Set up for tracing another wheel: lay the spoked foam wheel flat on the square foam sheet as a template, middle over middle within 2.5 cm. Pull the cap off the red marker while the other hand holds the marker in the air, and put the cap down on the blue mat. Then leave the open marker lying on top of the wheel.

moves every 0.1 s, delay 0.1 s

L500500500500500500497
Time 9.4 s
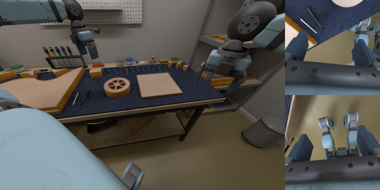C542 R562552321500600500581500442094e633521252 L428546382500600500581500442094e353503316

L501504500500504500500
L503511500500510500492
L505517500500514500500
L506520499500517500495
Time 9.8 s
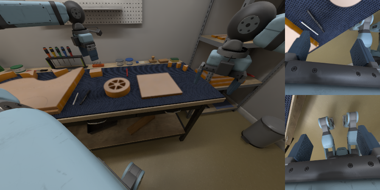C542 R562552321500600500581500442094e633521252 L429550382500600500573500432086e353506318

L506520499500518500500
L506520499500519500495
L506521499500519500500
L507521499500518500496
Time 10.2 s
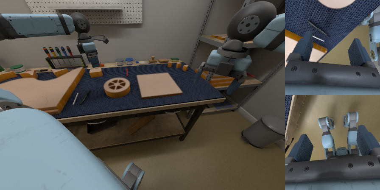C542 R562552321500600500581500442094e633521252 L432560382500600500551500414076e352512321

L506521499500518500500
L506521499500519500495
L506520499500519500500
L506521499500518500495
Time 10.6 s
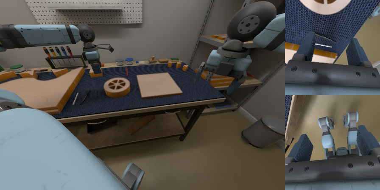C542 R562552321500600500581500442094e633521252 L434569381500600500524500403067e353518324

L506521499500518500500
L507521500500519500495
L506520500500519500500
L506520499500518500495
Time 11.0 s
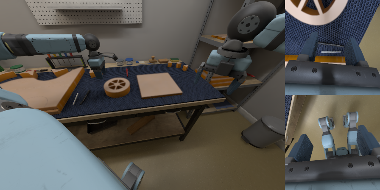C542 R562552321500600500581500442094e633521252 L437578381500600500496500400057e353524327

L506521499500518500500
L506521499500518500496
L506521499500518500500
L506520499500519500497
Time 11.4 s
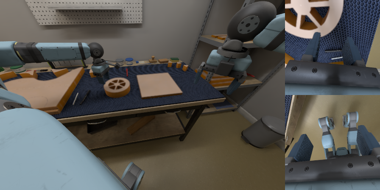C542 R562552321500600500581500442094e633521252 L440587381500600500469500405048e354530330

L506518499500517500500
L505516500500514500500
L503510500501509500500
hold
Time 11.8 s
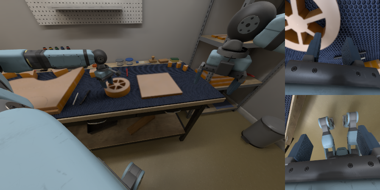C542 R562552321500600500581500442094e633521252 L442594380500600500449500414045e355535332

hold
L500500500
hold
L499507500
L499516500
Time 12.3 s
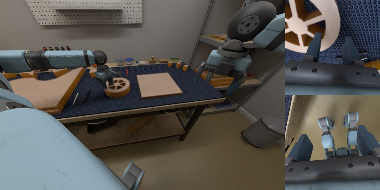C542 R562552321500600500581500442094e633521252 L442594380500600500449500414045e355535332

L499521500
L499521500
L499519500
L500518500
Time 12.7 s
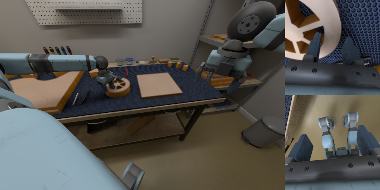C542 R562552321500600500581500442094e633521252 L441603380500600500449500414045e356538332

L500513500
hold
hold
L500499500500500500497
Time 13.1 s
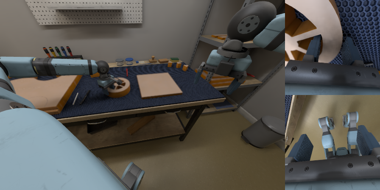C542 R562552321500600500581500442094e633521252 L441607380500600500449500414045e356539333

hold
L500500500500500500496
L500500500500500500497
hold
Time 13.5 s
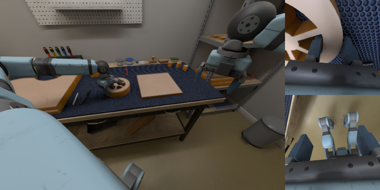C542 R562552321500600500581500442094e633521252 L441607380500600500449500414039e356539333

L500500500500500500497
hold
L500500500500500500497
hold
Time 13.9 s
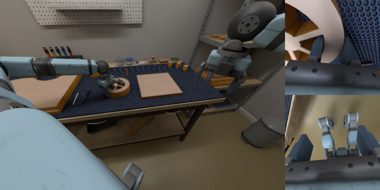C542 R562552321500600500581500442094e633521252 L441607380500600500449500414034e356539333

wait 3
L502483500500499500500
L506469501500498500500
L521472503500493500497
L538484506500488500500
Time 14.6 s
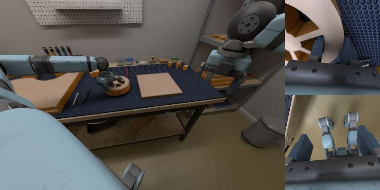C541 R562552321500600500581500442094e633521252 L443599381499600500452500412034e357545335

L547494509500486500500
L551499509500484500500
L554499508500484500500e551542530
L554499507500484500500e548515531
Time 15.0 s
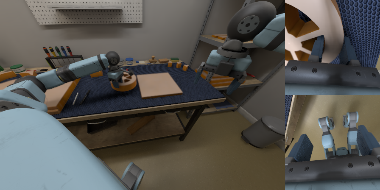C542 R562552321500600500581500442094e633521252 L464596384500600500472500404033e378573347

L553499508500484500500e544502529
L552500508500484499500e544497527
L552500508501484499500e544497524
L552500508501484500500e546498522
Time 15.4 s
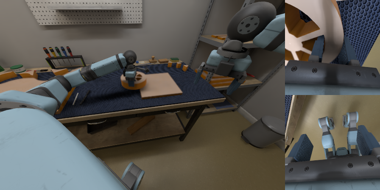C542 R563552321500600500581500442094e633521252 L487596387500600500496500400032e398573359

L552500508500484500500e546497519
L552500508500484499497e548494517
L552500509500484499500e549498513
L552500508500485499500
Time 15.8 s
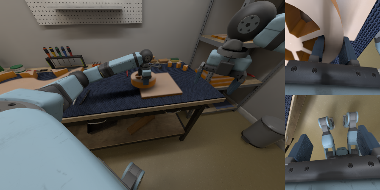C542 R562552321500600500581500442094e633521252 L510595391499600500521500402032e419572366

L552500508501485499500
L551501508501484500500
L542507507500486500500
L532513505500490499500
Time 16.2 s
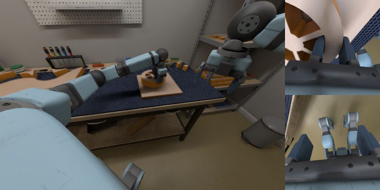C542 R562552321500600500581500442094e633521252 L533595394499600500543500410031e441573368

L518516503500495499500
L506516502
L500511500
L499504500500500500514
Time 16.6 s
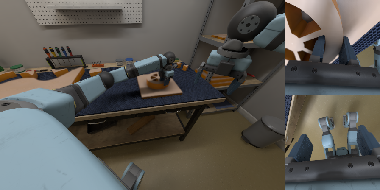C542 R563552321500600500581500442094e633521252 L539602396500600500549500413031e446576367

hold
L500501500
hold
hold
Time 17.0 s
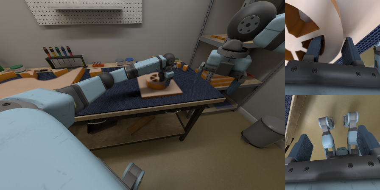C542 R562552321500600500581500442094e633521252 L539602396499600500549500413045e446576367

hold
L500486500
L497473502500499500500e499485505
L488470509501495500500e489476508
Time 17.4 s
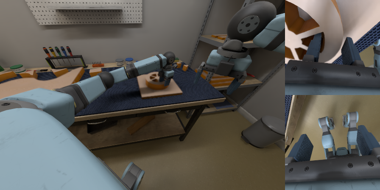C542 R562552321500600500581500442094e633521252 L539597396500600500550500413045e445573368

L477477517501490500500e480478507
L468488524500485499500e474488504
L462498529499483499497
L459503531499482500500
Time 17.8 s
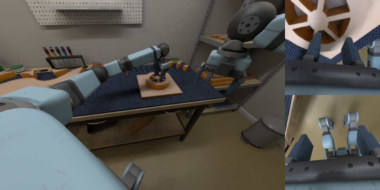C542 R563552321500600500581500442094e633521252 L526590406500600500566500425044e435567370

L459502531500482501497
L460502530501482501500
L460502530500481500500
L459503530500481500500
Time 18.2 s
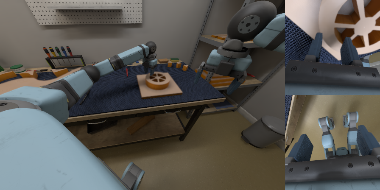C542 R562552321500600500581500442094e633521252 L508591419500600500585500447041e424566369

L459503531500482500500e479493498
L460502530500482500500
L460501530501482500497
L460502530501482500500
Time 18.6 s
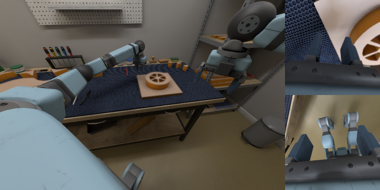C542 R562552321500600500581500442094e633521252 L490592433500600500596500472041e416564368

L460503531500482500496
L459502531500482500500
L460503530500482501500
L463511527500483501500
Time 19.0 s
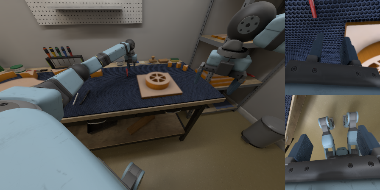C542 R562552321500600500581500442094e633521252 L472594446500600500600500500037e413563367

L469519524501486500500
L480526515501491500500
L491527507e500506499
L498518502500499500500e500503499
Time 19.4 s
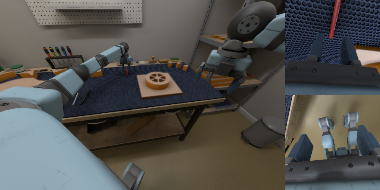C542 R563552321500600500581500442094e633521252 L463604453500600500599500514037e413565367

L500506500
hold
hold
L501508501
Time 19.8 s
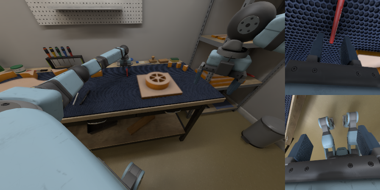C542 R562552321500600500581500442094e633521252 L463605453500600500599500515037e413565367

L502517501
L502519501
L501515501
L500513500
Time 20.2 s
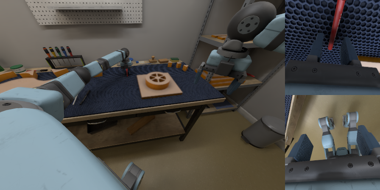C542 R562552321500600500581500442094e633521252 L463612454500600500599500515037e414568366

L500511500
L500506500
hold
hold
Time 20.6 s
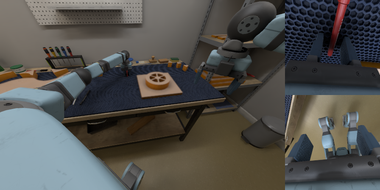C542 R562552321500600500581500442094e633521252 L463615454500600500599500515037e415569366

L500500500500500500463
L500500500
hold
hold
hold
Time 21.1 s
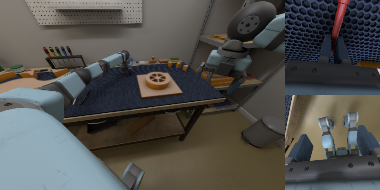C542 R562552321500600500581500442094e633521252 L463615454500600500599500515009e415569366

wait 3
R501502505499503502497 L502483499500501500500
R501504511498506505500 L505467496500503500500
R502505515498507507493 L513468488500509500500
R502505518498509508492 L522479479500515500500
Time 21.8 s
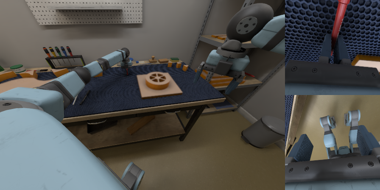C542 R563553324495600498578503437087e633524253 L465606452500600500599500511010e413566367

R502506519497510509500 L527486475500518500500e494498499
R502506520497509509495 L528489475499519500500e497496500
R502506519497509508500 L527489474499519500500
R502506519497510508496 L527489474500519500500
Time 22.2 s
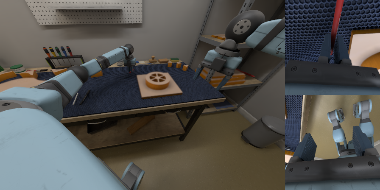C542 R564556333481598495567509426078e631529256 L477600441500600500599500483005e411565366

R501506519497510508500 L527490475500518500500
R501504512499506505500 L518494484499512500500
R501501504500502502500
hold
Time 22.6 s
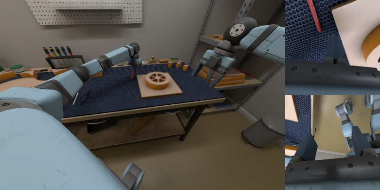C542 R564558339472596495557512419074e629532258 L485597433500600500593500462000e412565367

L500500500500500500536
L497501502500497500500
L493504504500492500500
L488506507500489500500
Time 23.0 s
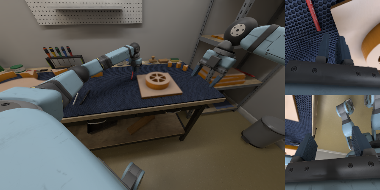C542 R564557339472596495557512419074e629532258 L485597433500600500594500466036e412566366

L485507509500486500500
L485507509500485500500
L485507509500485500500
L488511507501487500500
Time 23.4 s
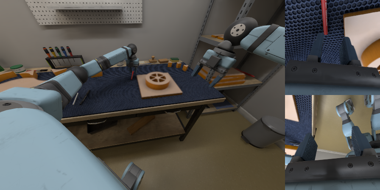C542 R564557339472596495557512419074e630532258 L479600437500600500599500486036e410567366

L492516504501492500500
L496513502500496500500
L499506501
hold
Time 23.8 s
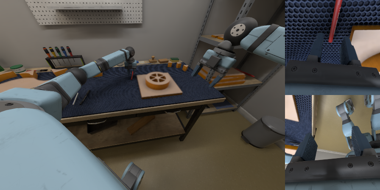C542 R564557339472596495557512419074e630532258 L475605439500600500600500497036e409568365

R500500500
hold
L500505501
L500513501
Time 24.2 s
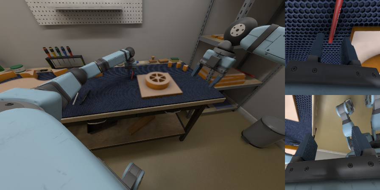C542 R564557339472596495557512419074e630532258 L476606439500600500600500497036e409569365

L500518500
L500517500
L500515500
L500512500
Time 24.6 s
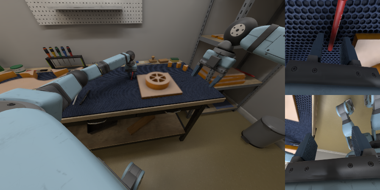C542 R564557339472596495557512419074e630532258 L476613439500600500600500497036e409571364

L500508500
hold
hold
L500500500500500500464
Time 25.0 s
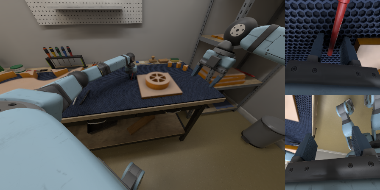C542 R564557339472596495557512419074e630532258 L476615439500600500600500497036e410572364

hold
hold
hold
hold
hold
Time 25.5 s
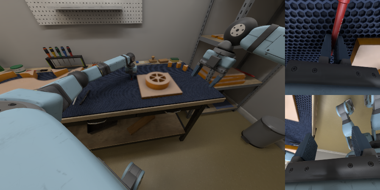C542 R564557339472596495557512419074e630532258 L476615439500600500600500497009e410572364

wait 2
R501502504499502502500 L500482499500501500500
R502503508499504504495 L503464498500502500500e498485504
R502505512498506505500 L511460492500507500500
R503506514498507506492 L520466485500513500500
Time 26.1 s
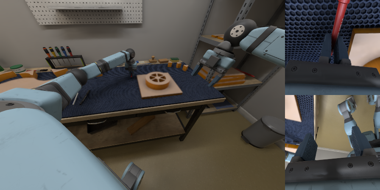C542 R565559342467594495552513416073e629534259 L478604438500600500600500492009e409568365

R503506516498507506500 L525478482499517500500
R504506516498507506497 L527488480499519500500
R503507516498508507500 L527492479499519500500
R503506516498508507497 L527492479499519500500
